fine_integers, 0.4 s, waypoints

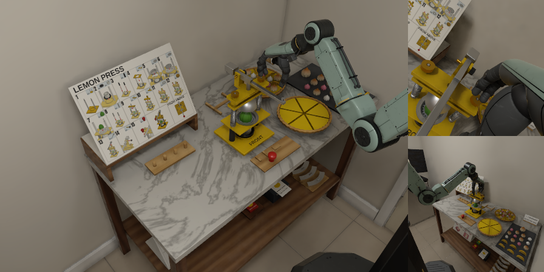R 386 -494 301, 3 -1 -100, 68 -74 2, 69, tips 20 13 149, 30 104 150, 8 100 150, -13 48 79. Base. Camera 604 616 1116, 2 -70 -71, -100 -2 -1
38572,-49393,30098,29108,11369,323,6911,1957,1335,14876,3038,10354,15020,807,9957,14980,-1338,4837,7929,0,0,0

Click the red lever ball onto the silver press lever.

32046,-43003,26603,29625,11820,-82,5175,1957,2113,14879,3038,9146,15017,806,8968,14981,-1339,4810,7917,1,0,0
